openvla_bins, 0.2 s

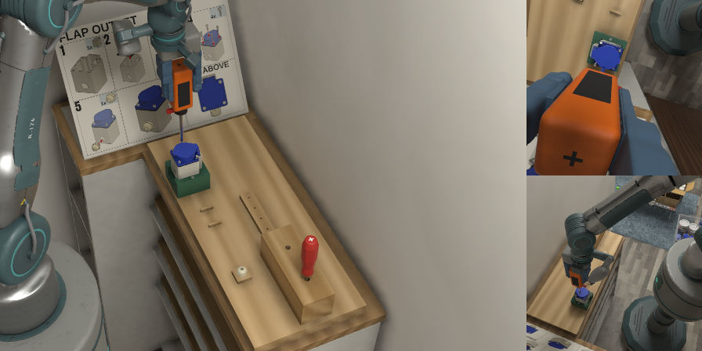R -187 -170 1774, -5 66 75, -90 31 -32, 41. Base. Camera 1503, 4 -67 -74

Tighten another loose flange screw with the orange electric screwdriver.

137 126 132 128 130 130 89 128 128 128
